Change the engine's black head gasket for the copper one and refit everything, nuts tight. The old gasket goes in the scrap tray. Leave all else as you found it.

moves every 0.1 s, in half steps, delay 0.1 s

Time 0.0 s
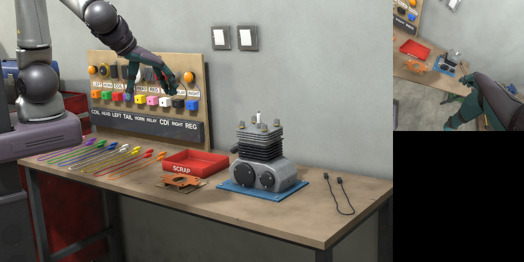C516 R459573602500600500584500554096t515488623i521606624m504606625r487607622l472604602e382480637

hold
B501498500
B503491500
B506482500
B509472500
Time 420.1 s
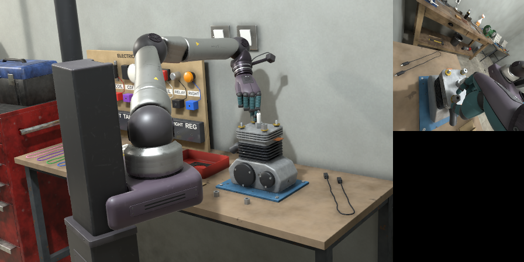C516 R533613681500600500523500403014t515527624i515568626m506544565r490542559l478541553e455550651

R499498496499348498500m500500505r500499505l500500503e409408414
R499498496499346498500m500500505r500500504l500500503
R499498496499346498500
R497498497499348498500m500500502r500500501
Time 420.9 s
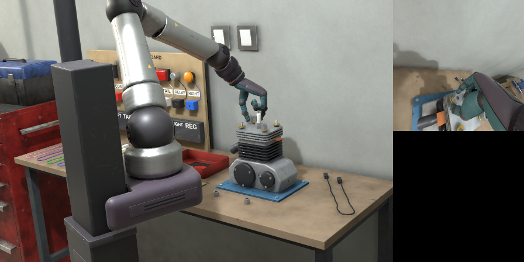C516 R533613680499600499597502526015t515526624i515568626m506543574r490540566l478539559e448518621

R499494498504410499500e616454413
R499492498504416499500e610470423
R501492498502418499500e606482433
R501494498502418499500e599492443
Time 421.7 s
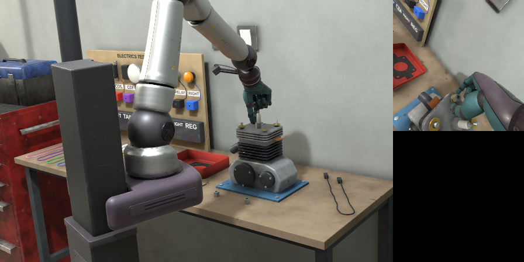C516 R533613680501600498532502595015t515526624i515568626m506543574r490540566l478539559e481509599

R500494500503364503500
R499496498503352503500
R501496496503348503500
R500498494501346502500t500501500i500497500e596584557
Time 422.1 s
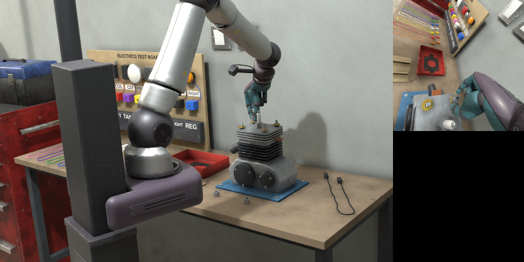C516 R532613681501600499465501594015t515526624i515568626m506543574r490540566l478539559e498514599

R500498494501376502500t500505500i500493500
R500500494499422502500
R500500494499472502500t500505500i500495500
R498500494499508502500t500504500
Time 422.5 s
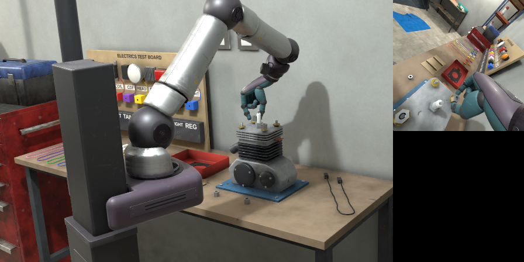C516 R533613681501600500412500548009t515529624i515563626m506543574r490540566l478539559e510525606

R499498496500550500500t500504499i501493498
R499498498500592500500t501511496i502486495m500500497r500500498l501500498
R499498498500626500500t502515495i503483494r500500497
R501498496500644500500t502513496i502487496m500500497l501501497
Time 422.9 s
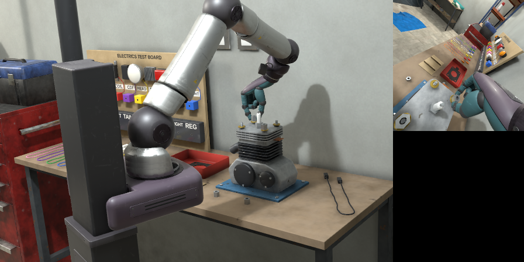C516 R532613681500600500422500563005t514531624i516559625m506543573r490540565l478539559e508523604

R501498496500650500500t503515495i503486495m500500497r500500497
R500498494499650498500m500500497r500500497l501500498
R500498494501638498500t503513496i502487495m500500497l500500498
R498498494501618498500t504511497i501488496m500500497r500500497l500500498
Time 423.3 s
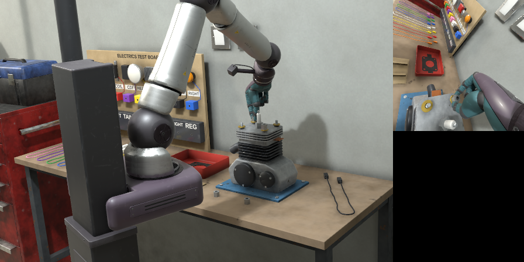C516 R533613681500600499490501599004t514532624i517559626m506543569r490540562l479540556e493512597

R499498496501598498500m500500497l500500498
R497498497502588499500i502487495m500500497r500501497l500501498
R497498497502584499500e393502557
R497498497499582498500m500501498l500501498e389512565
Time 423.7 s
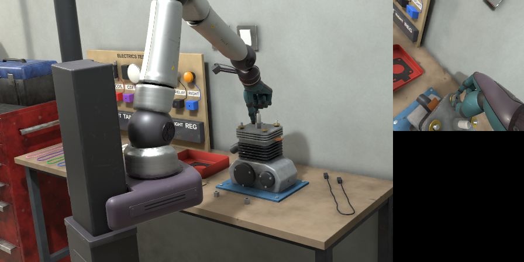C516 R533613680499600499548501587004t515533624i516560626m507544565r490540559l479540553e477508601

R497498497499582498500t503513496i502485495m500501498r500501499e388522571
R498498499498586499500t503515495i502482493
R498498499498604499500t503516495r500501499
R498496499498622499500t503515495r499501499e365588614
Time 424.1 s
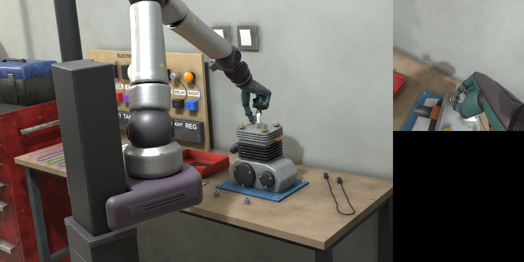C516 R533613680499600500582501557004t515533624i516560625m507545563r490541557l478541551e460511611

R498496499499640496500
R498496499498648494500
R496496499499652496500
R496496499497652497500
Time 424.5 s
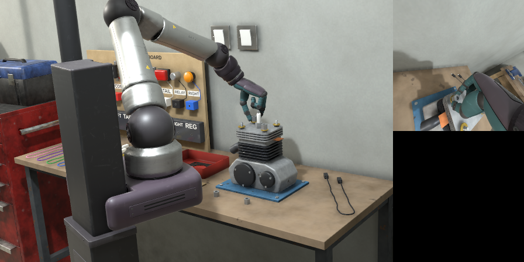C516 R533613680498600501600502491004t516532624i516559625m507545563r490542556l478541551e442525629

R496496501498654499500
R496496501498654501500
R496496501498654501500i503484494r500501499
R496496499499646502500
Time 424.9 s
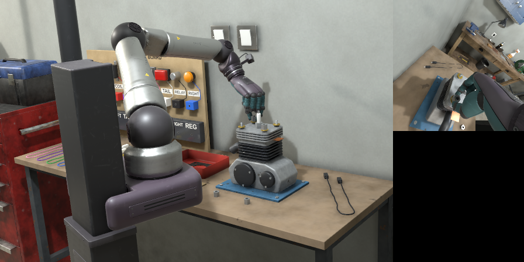C516 R533613680500600501560501420004t514532624i516559625m507545563r490542556l478541551e445544646

R496496499497606503500
R498496499497560503500t507515495i502484494
hold
Rt509514496
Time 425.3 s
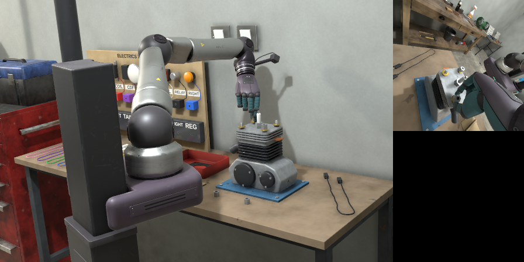C516 R533613680500600500499500400004t511533623i517559625m507545563r490543556l478541551e461553653

hold
Rt509514496i502485495
Rt505507498i501493498
Rt499500500i500499500
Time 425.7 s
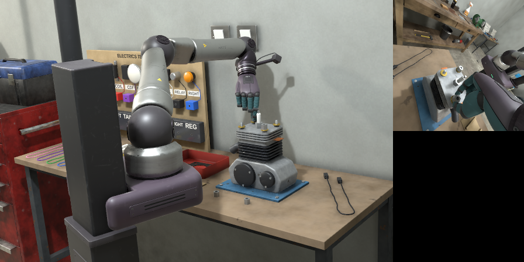C516 R533613680500600500496500400005t512532624i516559625m507545563r490543556l478541551e463553653

R498498499500498500500t500498500i500502500
R498498499500492500500t500496500i500504500
R498498499502466499500t501494500i499506499m500500502r500499502l500499502
R499498496502426499500t502496500i499507499m500497504r500497503l500499504
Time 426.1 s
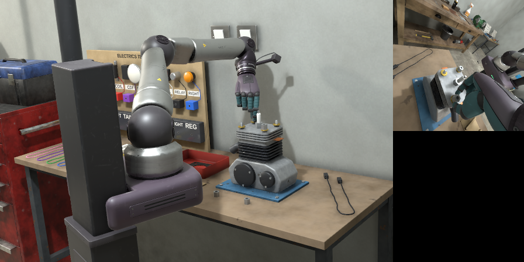C516 R532613680500600500499500400009t512530624i516563626m507545563r490543556l478541551e462553653

R499498496500390500500i499504500m500498507r500498506l500499503
R499498496500368500500m500499507r500499504l501499505
R499496496499360498500t501499500m500501506l501499504
R499498496499356498500t501499501r500500502l501499504
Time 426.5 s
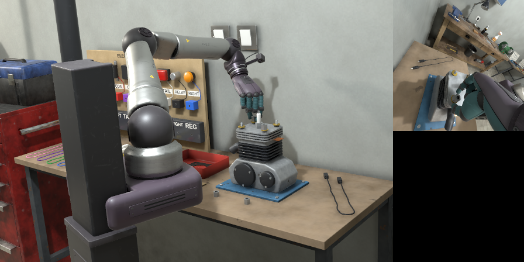C516 R533613681499600501552501415014t514527624i515569626m507542571r490540561l478540556e450546649

R499498496499356498500r500500502
R499500496499354498500m500501502r500500502
R499498496499354498500r500500502
R499500496499354498500r500500502
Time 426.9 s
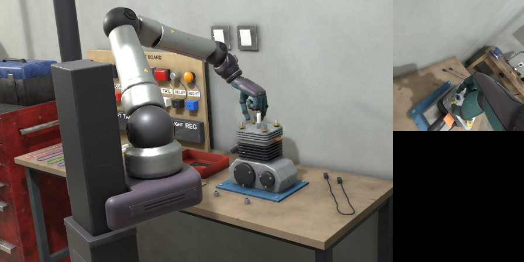C516 R533613680499600500597501477015t514526625i515568626m507543574r490540564l479539559e441531635

R497500497501364498500r500500502
R498498499502382499500
R498496499504398499500e617440405
R498492501503416497500
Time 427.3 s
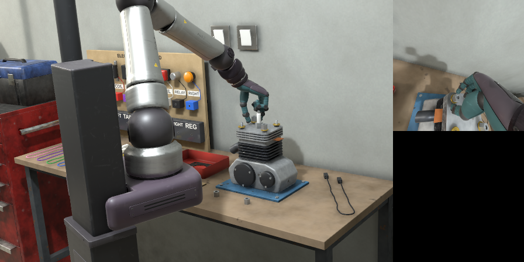C516 R533614680499600499588502547016t515526625i515568626m507544574r490540566l479539559e454514616

R499492498503442497500
hold
hold
Rt501506500i500495500
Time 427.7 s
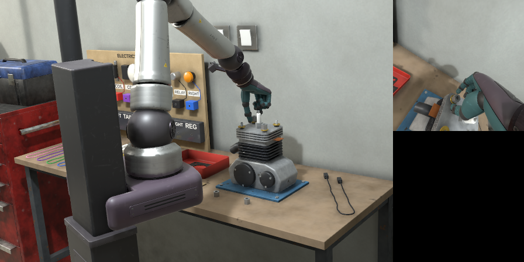C516 R533613681500600500570500572016t515526625i515568626m507544574r490540566l479539559e467509606

hold
Rt500506500i500494500
Rt500505500i500494500
Rt500506498i501494498m499500499
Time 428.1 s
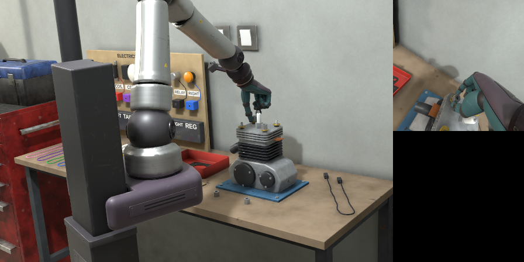C516 R533613680500600500569500572007t515531625i515563626m507544574r490540566l479539559e468509605

Rt501516494i502485494m500500497r500500498l500501498
R499500498500508500500t503525489i505476489r500500497l501500497
R499498498500532500500t503527488i505474488m500500497l501500497
R499498498500556500500t503528488i505473488m500500497r500500497l501501497e425522553
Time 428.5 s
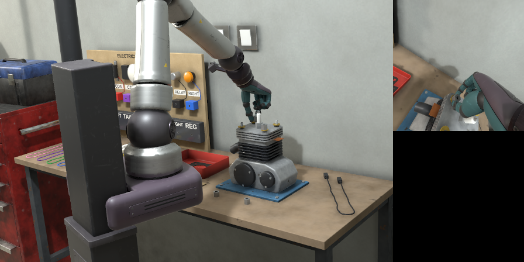C516 R533613680500600500571500571003t515534624i516560625m507544572r490540564l479539557e468509606

R499498498500578500500m500500497r500500497l501500498
R501498496500600500500t505528488i505473487m500500497l500500498
R501496496499618498500t507527488i504474488m500500497r500500497l500500498
R500496494499632498500t509526489i503476489m500500497l500500498
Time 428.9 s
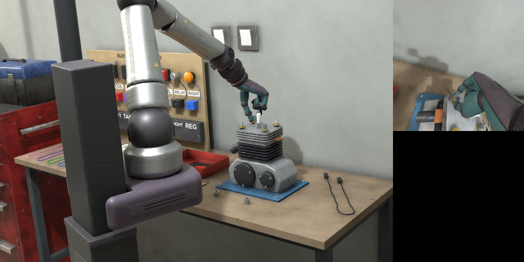C516 R533613681498600500594501535002t510534623i517559625m507544568r490540561l479540554e455513616

R498496494499632496500t510525490i503477490m500500497r500501497l500501498
R498496494499598496500t512524490i503478490m500500497l500501498
Rt513523491i502480491m500500497
Rt513522492i502481492m500501498r500501499l500501499
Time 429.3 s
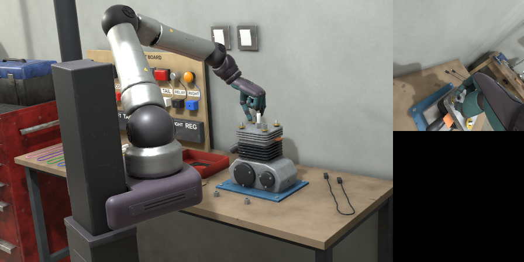C516 R533613681500600500596500472003t510534623i516559625m507544564r490541557l478541552e440529633

Rt511522492
Ri497480491r499501499
Ri501480492r499501499
Rt510522491i502482492
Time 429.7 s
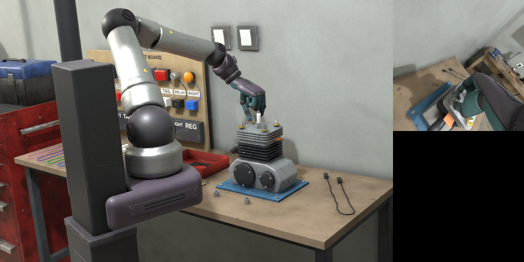C516 R533613680501600500594499467004t513533624i518559625m507545563r490542556l478541551e440531635

hold
R499496498501514502500
R499496498501538502500t510524491i501479491r500501499
R499496498500544500500t510526489i501476489
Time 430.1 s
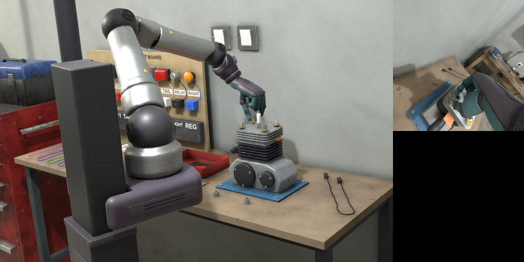C516 R532613680500600500593500465004t514534624i519560625m507545563r490542556l478542551e440531635

Rt510528488i500474488
R500496500502516499500t511527488i498474487
Rt513527488i501475488
Rt514526489i502477490
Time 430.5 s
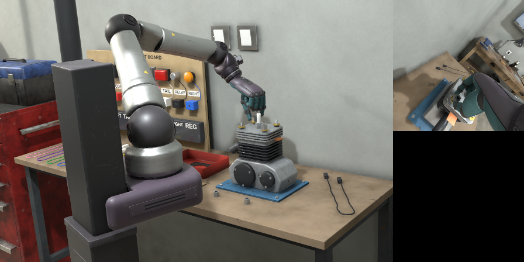C516 R533613681500600500586500449003t512534624i518559625m507545563r490543556l478542551e441535639

R499496496500502500500t514525489i502478490
Rt514524490i503480492
Rt513523490i503481492
R499496496500506500500t512522491i502482493
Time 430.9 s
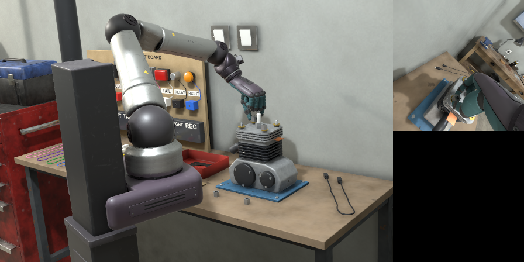C516 R533613680500600500586500449004t515534624i517560625m507545563r490543556l478542551e441535639

R499498498500528500500
R499498498500546500500
R499498498500542500500t511523491
hold
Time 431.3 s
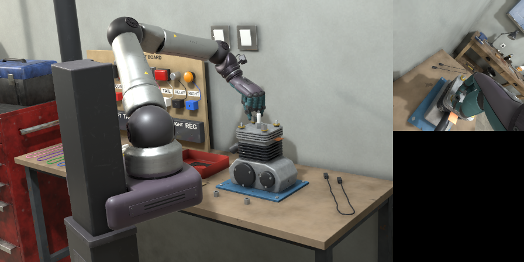C516 R533613680500600500578500437004t515534624i516560625m507545563r490543556l478542551e442538641

R499496496500512500500
hold
hold
hold
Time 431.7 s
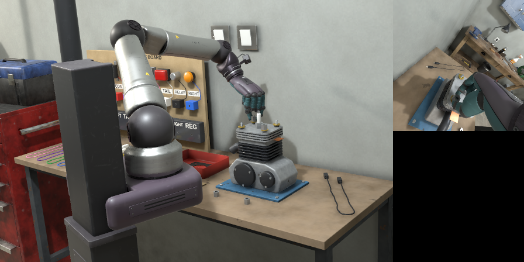C516 R533613680500600500573500432004t515533624i516560625m507545563r490543556l478542551e443540643

hold
hold
hold
hold
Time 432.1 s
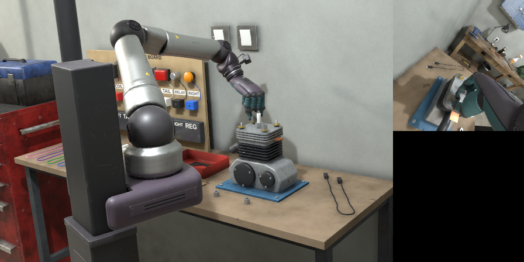C516 R533613680500600500573500431004t516533624i516560625m507545563r490543556l478542551e443540643

hold
R499498498500504500500
R499498498500524500500
R499498498500542500500
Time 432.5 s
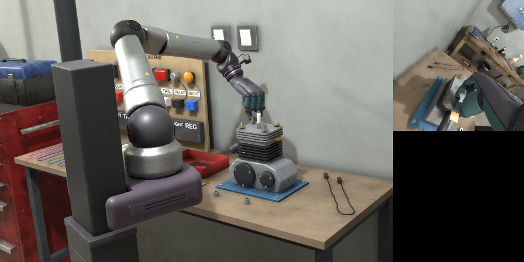C516 R532613680500600500572500431004t516533624i516560625m507545563r490543556l478542551e443540643

R499498496500542500500i503480492
hold
hold
hold
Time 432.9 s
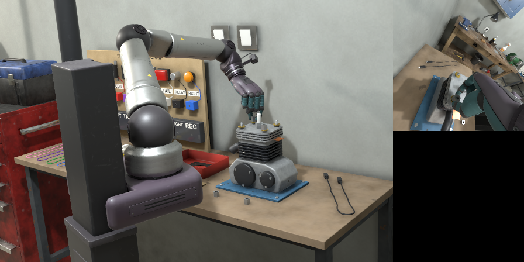C516 R533613680500600499558499419005t514533624i515560625m507545563r490543556l478542551e446543646

hold
Ri503481492
R499498496500506500500
R499498498502520499500
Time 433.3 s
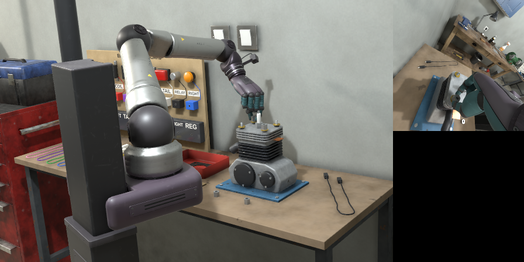C516 R533613680500600499558499418005t515533624i516560625m507545563r490543556l478542551e447544646

R499498498502534499500t512525489
R499498498500532500500t512526489i504479492
Ri504479491
R499496496501510502500t514527488i504478490
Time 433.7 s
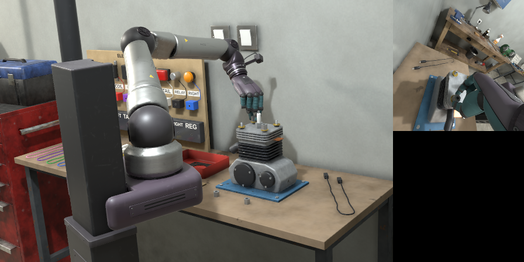C516 R532613680500600500546499411004t514534624i517560625m507545563r490543556l478542551e449546648

Ri502477490
Ri502476489
Rt512528487i501473487
R504498499t506515495i497483493
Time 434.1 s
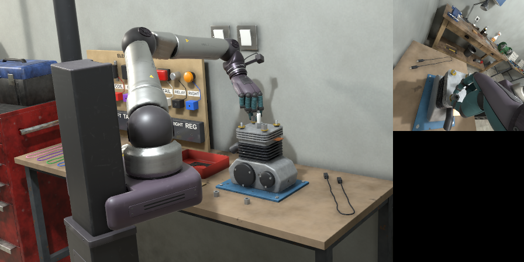C516 R532613680499600500544500410004t517534624i521560625m507545563r490543556l478542551e450546648

Rt499500500i501500500
Rt501498500i503502500
Rt502496500i502504500
Rt501493500i500507500m500499503r500499502l500499502
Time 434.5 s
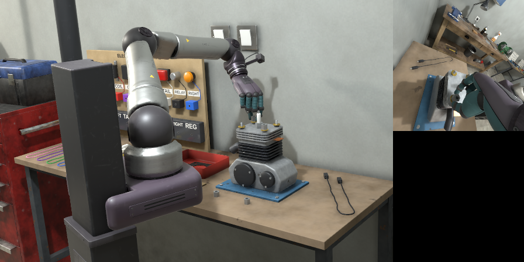C516 R532613680500600500543500410007t514531624i520562625m507545563r490543556l478542551e450546648

Rt501493500i498508500m500499506r501497503l501497503
Rt500496500i497504500r500498506l501498505
Ri497501500m500500506r500499504
R499496498500490500500i497499500m500500505
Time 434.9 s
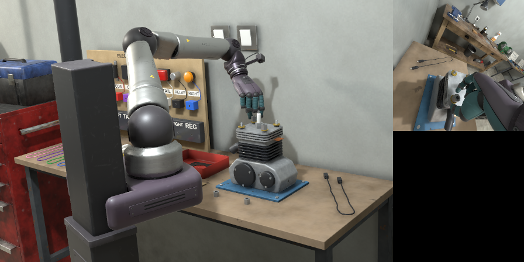C516 R532613680500600500543500410017t515525624i518569625m507544568r490540560l479539555e451546649

R499494498500470500500m500499505r500500502l500500502
R499488496500442500500i498500500r500500502
R499482496500410500500r500500502l500500502
R499476496500384500500r500500502
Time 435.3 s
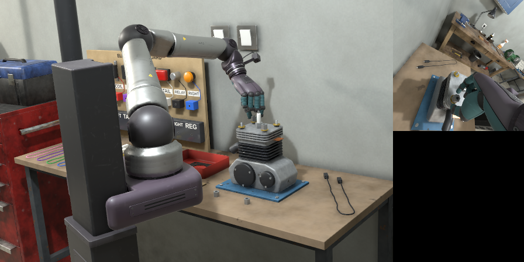C516 R533612681499600500559500419016t515525624i515569625m507543574r490540563l478539557e448544647

R499476496502368499500r500500502l501500502
R499474496501360498500r500500502
R499474496501358498500
R497474497501360498500
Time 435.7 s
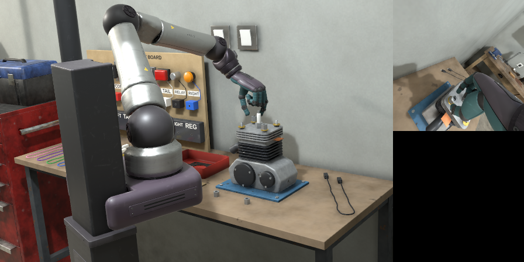C516 R533609680499600500597501477016t515525624i515569625m507543574r490540565l479539560e441529633

R497474497500366500500
R497474497502374499500
R497474497502388499500
R497474497504402499500
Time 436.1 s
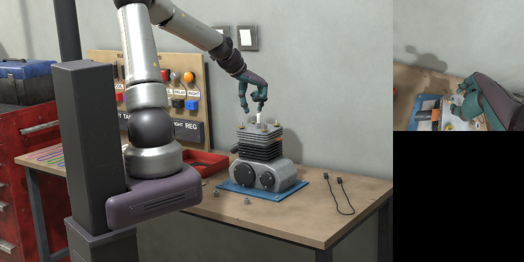C516 R532606680498600499588502547016t515525624i515569625m507543574r490540566l479539560e453512612

R497474495503412497500
R491474488504412499500
R482474480502410499500
R471474470502406501500
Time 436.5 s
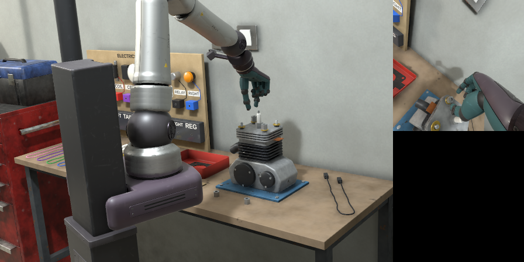C516 R531602679500600499554501584016t515525624i515569625m507543574r490540566l479539560e469506598

R442478447502402501500
R411486420502396501500
R384498398502390501500
R373512389502388501500
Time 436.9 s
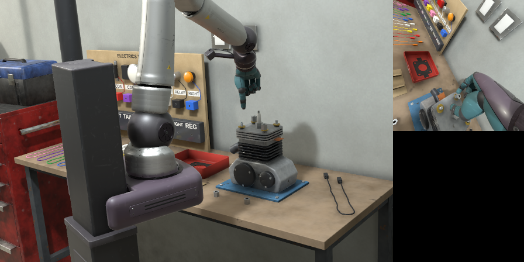C516 R522600671501600499504501600016t515525624i515569625m507543574r490540566l479539560e474504587

R379544395503396503500
R395578408501412504500
R422618432501440504500e535508532
R448646454
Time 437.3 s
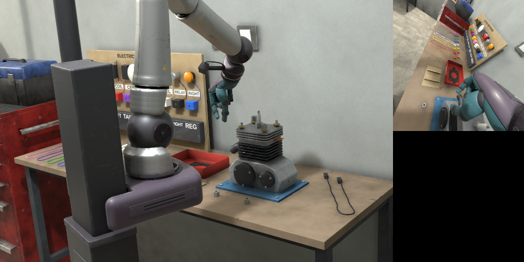C516 R504607656501600500451500587016t515525624i515569625m507543574r490540566l479539560e471503581

R472664474499486502500
R488670487
R496670493
R498662494
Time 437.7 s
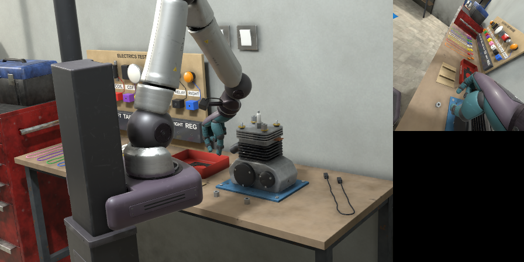C516 R499633652500600500443500582016t515525624i515569625m507543574r490540566l479539560e484507591

R498636494e616578564
R498604494e589568547
R499562496
R497532497
